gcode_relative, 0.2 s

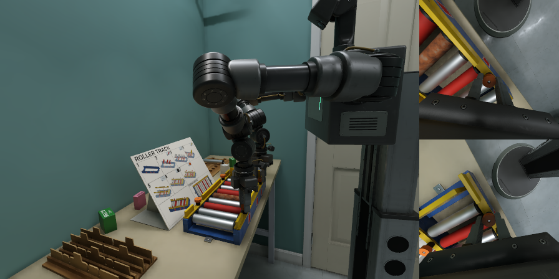R 334 -101 82, 0 1 -100, -89 45 1, 26. L 384 170 81, 0 0 -100, -49 87 0, 27. Base. Camera 327 861 452, 24 -95 -18, -97 -23 -5

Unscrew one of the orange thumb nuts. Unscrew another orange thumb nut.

T1 G91 G1 X-0.1 Y0.0 Z0.0 A-0.1 B-0.4 C0.2 S22.4
T2 G91 G1 X0.8 Y0.1 Z-0.7 A0.1 B0.1 C0.8 S22.0
